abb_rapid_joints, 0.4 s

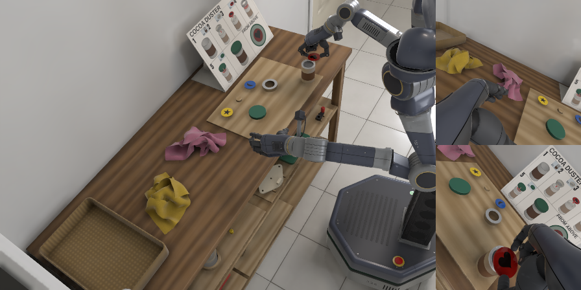R joints 79 0 -64 110 16 -77 -25, 438 -238 934, -1 0 -100, 98 19 0, 27, tips 17 18 107, 16 75 107, 6 45 65, -10 42 58, -22 41 52. L joints -38 -21 50 106 56 -40 21, 463 216 968, 40 -71 -57, -87 -49 1, 96, tips 15 12 123, 21 -106 124, 4 -106 125, -13 -107 122, -28 -104 102. Torso joints 701. Base. Camera 104 1042 2053, 36 -52 -77, -90 -41 -15
T_ROB_R: MoveAbsJ [79.0,-0.3,-64.0,110.3,15.7,-76.7,-25.2], vmax, fine, tool0;
T_ROB_R: g_MoveTo 27.2;
T_ROB_R: Set_thumb [16.7,17.8,107.1];
T_ROB_R: Set_index [16.4,75.3,107.2];
T_ROB_R: Set_middle [5.9,44.7,64.8];
T_ROB_R: Set_ring [-10.3,42.3,57.6];
T_ROB_R: Set_little [-21.8,41.4,52.1];
T_ROB_L: MoveAbsJ [-38.4,-21.1,50.3,106.2,55.8,-39.5,21.3], vmax, fine, tool0;
T_ROB_L: g_MoveTo 96.0;
T_ROB_L: Set_thumb [15.1,12.0,123.1];
T_ROB_L: Set_index [21.1,-105.7,124.2];
T_ROB_L: Set_middle [4.0,-106.2,125.3];
T_ROB_L: Set_ring [-12.5,-106.9,121.5];
T_ROB_L: Set_little [-28.1,-104.4,102.2];
Set_torso [700.9];
Set_base [0.0,0.0,0.0];

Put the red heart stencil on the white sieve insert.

T_ROB_R: MoveAbsJ [79.4,-1.4,-63.5,111.0,15.4,-77.0,-26.3], vmax, fine, tool0;
T_ROB_R: g_MoveTo 12.3;
T_ROB_R: Set_thumb [17.1,21.6,106.6];
T_ROB_R: Set_index [17.1,71.0,106.0];
T_ROB_R: Set_middle [5.9,44.8,64.7];
T_ROB_R: Set_ring [-10.5,41.7,57.3];
T_ROB_R: Set_little [-21.5,41.4,52.0];
T_ROB_L: MoveAbsJ [-38.0,-21.9,49.7,106.8,56.2,-39.1,21.5], vmax, fine, tool0;
Set_base [28.5,0.0,0.0];
